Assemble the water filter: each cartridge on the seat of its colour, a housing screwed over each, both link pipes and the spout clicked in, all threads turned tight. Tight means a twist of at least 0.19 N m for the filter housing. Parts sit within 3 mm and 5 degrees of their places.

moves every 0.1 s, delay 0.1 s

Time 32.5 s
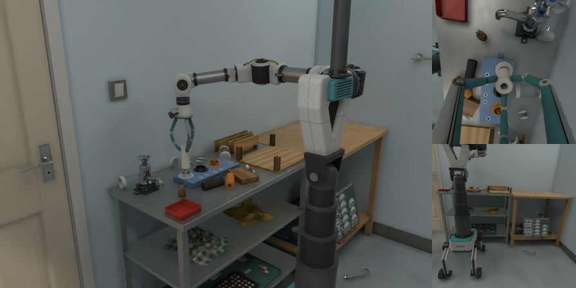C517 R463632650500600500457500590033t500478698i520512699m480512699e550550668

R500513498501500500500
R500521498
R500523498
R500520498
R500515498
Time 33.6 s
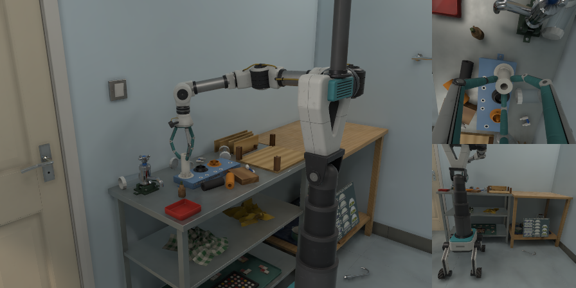C517 R463642650500600501457499590033t500478698i520512699m480512699e549555666

Rt500503499i496497499m504498499
R500498498t500499500i500501500m499500500
R500493498t500499500i501501500m499501500
R500485498t500498500i502501500m499501500
R501474498501502500500t500498500i502501500m498501500
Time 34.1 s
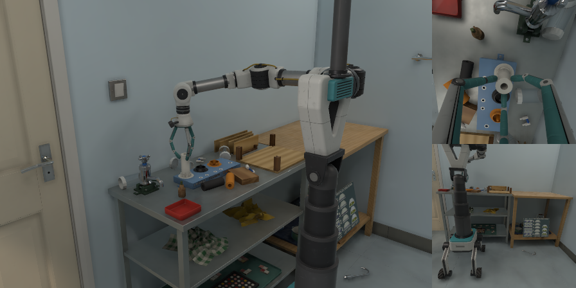C517 R463641650500600501457499590037t500476699i521513699m478513699e550554667

R503466496501505501500t500494500i505503500m495503500
R508470488501511502500t500491500i508504500m492504500e506478507
R515478479502518502500t500492500
R524494467503530503500t500495501
R530507458503541505500
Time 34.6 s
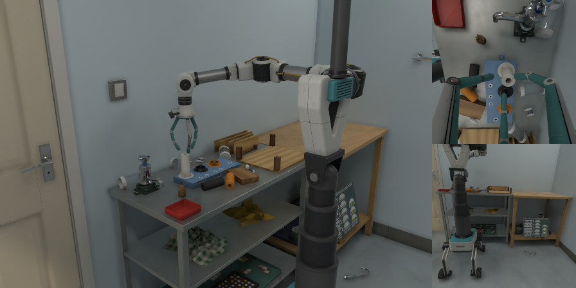C517 R467631645498600504475496597056t500466699i530517699m470517699e552546670

R533519454503549507500
R534526454503553509500
R532533456502555510500
R529539459501555510500
R523545467500550510500
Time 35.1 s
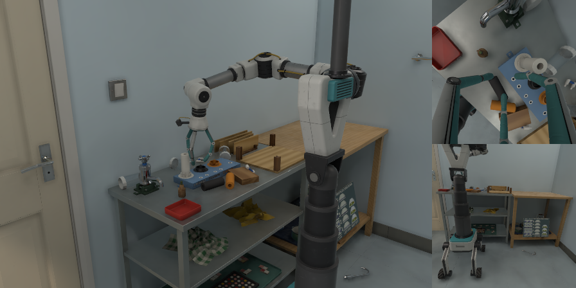C517 R479642628491599512546494588057t500465700i530517699m470517699e554544671

R517547475500542509500e490515490
R510540485500530507500e491516491
R506530491500519504500e494513494
R502516497500510502500
hold
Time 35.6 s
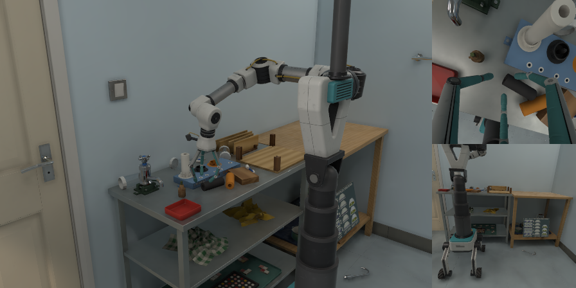C517 R484657622488598516579500562057t500465700i530517699m470517699e550549667

hold
hold
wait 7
R500504500
R499510501
R498518502500500501500
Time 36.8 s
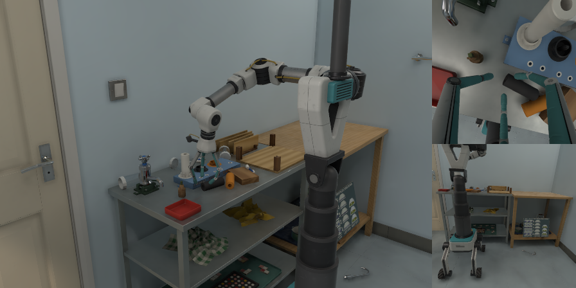C517 R484658622488598516579500561057t500465700i530517699m470517699e550550667

R498522502
R498520501
R498515501
hold
hold
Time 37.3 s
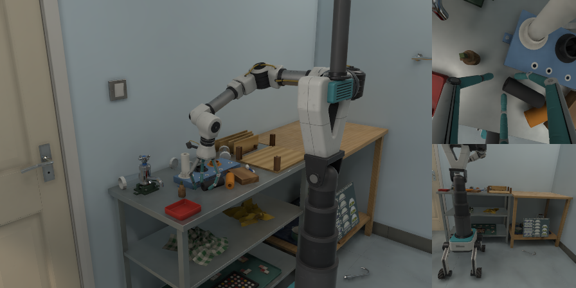C517 R483666623487598516579501561057t500465700i530517699m470517699e549555667

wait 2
Ri499499501m502499501
hold
Ri498499501
Ri497499500m503499500
Ri497499500m503499500
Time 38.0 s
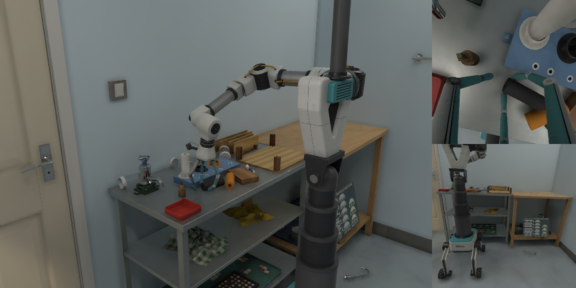C517 R483666623487598516579501561054t500465700i528516700m472516700e549555667

Ri497498500m503498500
Ri497498500m503498500
Ri497498500m503498500
Ri497498500
Ri496498500m503498500
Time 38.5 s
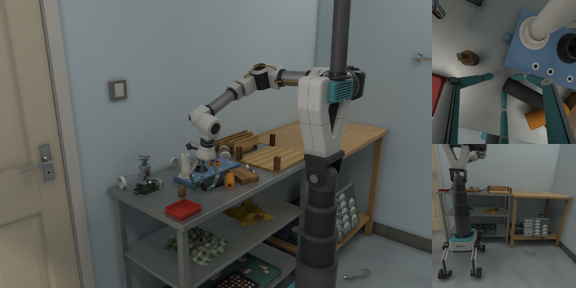C517 R483666623487598516579501561049t500465700i525514700m475514700e549555667

Ri496499499m504498499
Ri495499499
Ri495500499m505499499
Rm505500499
R500497499500501500500i496500499m504500499
R501492499500502500500
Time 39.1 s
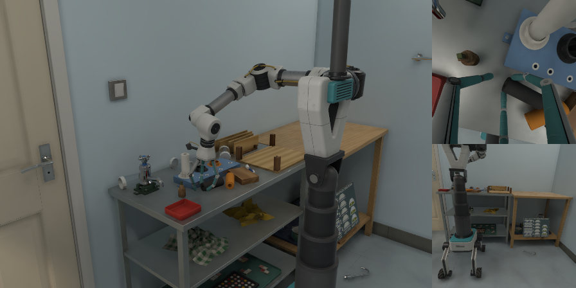C517 R483666623487598516579501561047t500465700i524513700m476513700e549555667

R500485499500504499500
R497477498499505498500
R493470496496505497500
R489466494492504495500
R491465497490501493500
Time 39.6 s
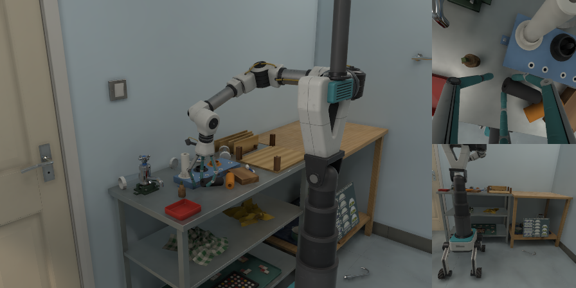C517 R482659623490598514583500556048t500465700i524514700m476513700e550552667

R496468501488497492500
R506474507490494493500
R518482514493494495500
R525489517
R526494519
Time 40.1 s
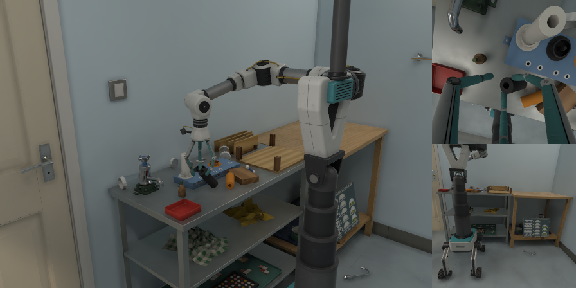C517 R484648624499600501580500560047t500465700i524514700m476513700e556551674

R523498516
R519501513
R515502509
R511502506
R506501504
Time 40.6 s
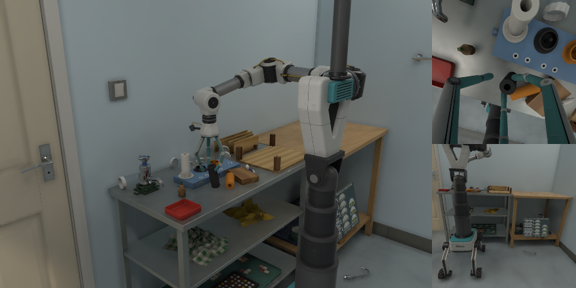C517 R492648631499600500580500560047t500465700i524513700m476513700e562550681

R503501501
hold
hold
Ri497500500m503500500
R501500499i499500500m501500500
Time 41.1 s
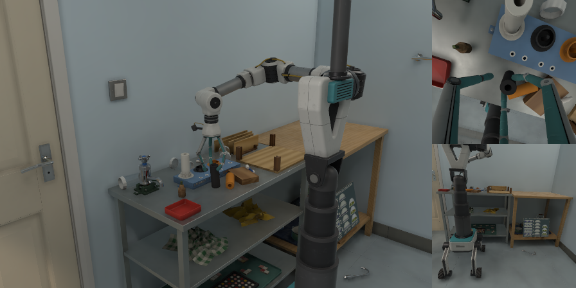C517 R493648632500600500580500560047t500465700i524513700m476513700e563550681

R503501501t500499500i501500500m499500500
R505502503t500498500i501501500m499500500e505499504
R507503504t500497500i502501500m498501500e506500505
R508502504t500497500i502502500m498502500e506499505
R506502502t500499500
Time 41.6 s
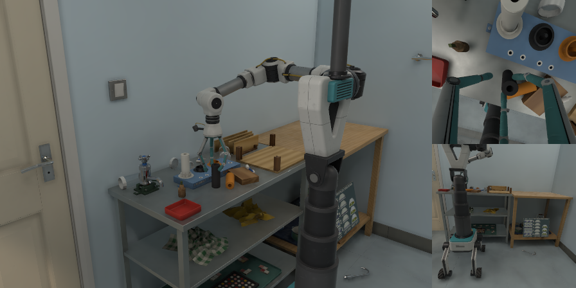C517 R495649633500600500580500560053t500462699i527515700m474515700e565550682

Rt500502500i501501500m499501500
Rt500503500i502501500m497501500
Ri503502500m496502500
hold
hold
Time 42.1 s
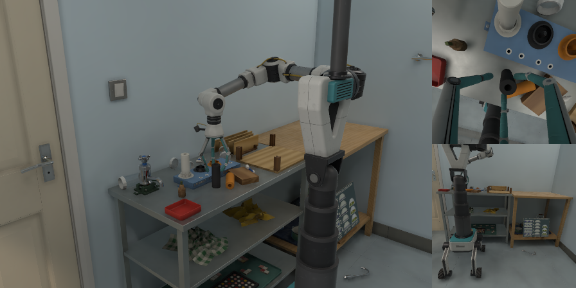C517 R496649634500600500580500560057t500464700i530517700m470517700e565550683

hold
R502499501
R503499502
R505499503500499500500
R505499503
hold
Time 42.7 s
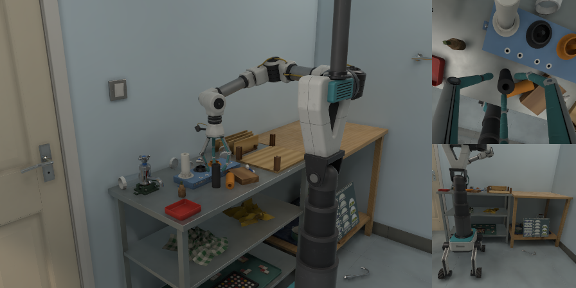C517 R497649635500600500579500561057t500464700i530517700m469517700e567549684

R502499501
hold
R500499499
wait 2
Rt500506500i494497500m505497500
Rt500511500i490494500m510494500
